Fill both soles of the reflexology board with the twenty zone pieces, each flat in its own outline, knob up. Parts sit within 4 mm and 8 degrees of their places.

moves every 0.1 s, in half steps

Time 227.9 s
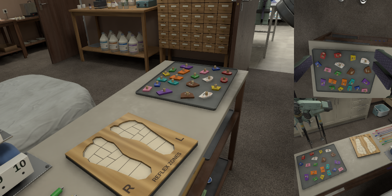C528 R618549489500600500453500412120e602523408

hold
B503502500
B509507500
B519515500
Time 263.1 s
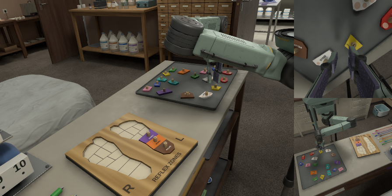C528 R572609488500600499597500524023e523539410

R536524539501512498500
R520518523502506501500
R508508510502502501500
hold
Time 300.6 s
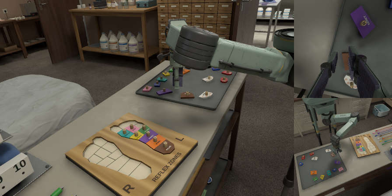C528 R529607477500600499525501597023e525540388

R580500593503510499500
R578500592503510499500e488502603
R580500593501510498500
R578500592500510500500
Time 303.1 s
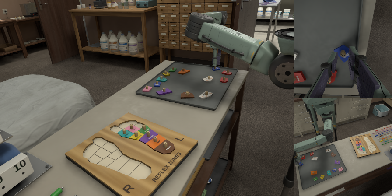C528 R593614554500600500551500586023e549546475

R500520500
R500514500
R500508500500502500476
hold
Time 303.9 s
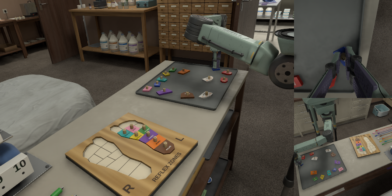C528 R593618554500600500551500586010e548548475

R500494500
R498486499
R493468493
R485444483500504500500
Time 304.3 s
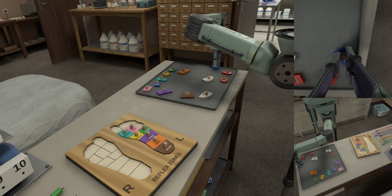C528 R592614553500600500551500586009e548546475

R469440464500508500500e471474461
R452456443498510499500
R434476423498514499500
R423490411498516499500
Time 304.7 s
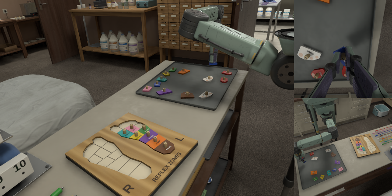C528 R583604542500600501558499582009e539541462

R417500405499518502500
R418502403497518501500
R417502402497518501500
R418500403498518499500
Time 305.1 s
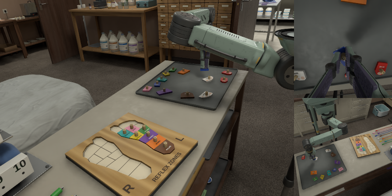C528 R566604521500600501568500573009e527540439

R418500403498520499500e464514386
R418500403497520501500e472516384
R417502405497518501500e481518386
R417502405499518502500
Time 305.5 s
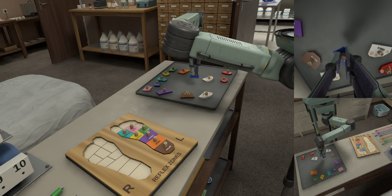C528 R549604500500600500577500563009e521543414

R417502402500518500500
R417500402498518499500
R417500402497518501500
R418502403497518501500
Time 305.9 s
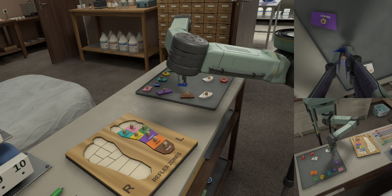C528 R531604479500600500585500552009e523547389

R419500406500518500500
R419500406500518500500
R419500406499518502500
R417500405499518502500
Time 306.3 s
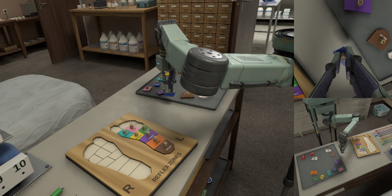C528 R514604458500600501592499540009e529551369

R419500406499518502500
R418500403499518502500
R418502403497518501500e528522451
R420504407497518501500
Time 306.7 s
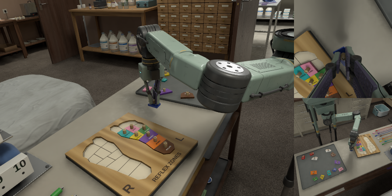C528 R497604437500600500596500528009e536556357

R429508420499516502500
R443514435499514502500
R459516453500510500500
R476512474
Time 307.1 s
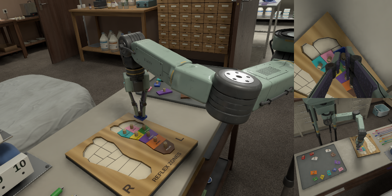C528 R484607422501600500598499518009e540559352

R490506490499502502500
hold
hold
R501508503
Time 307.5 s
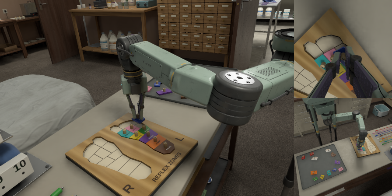C528 R483608421500600500599500517009e540559352

R499516502500498500500
R499522502
R500524500
R502520501
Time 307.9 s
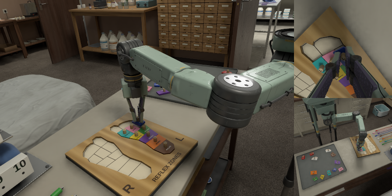C528 R483611421500600500598500518009e540561352

R500516500
R500512500
R500510500
hold
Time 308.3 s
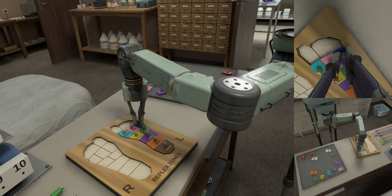C528 R483615421500600500598500518009e540562352

hold
R500500500500500500510
hold
hold
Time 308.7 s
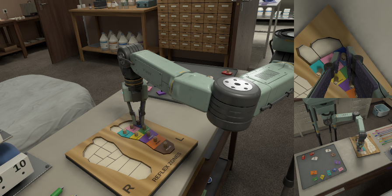C528 R483615421500600500598500518017e540562352

hold
hold
R500492500
R502482501500498500504
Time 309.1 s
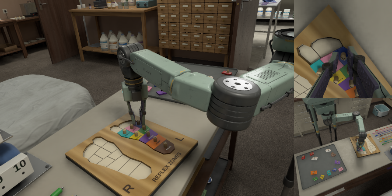C528 R483614421500600500598500518019e540562352

R510466510500496500500
R523458520500494500500
R543468539500488500500
R561486556500482500500
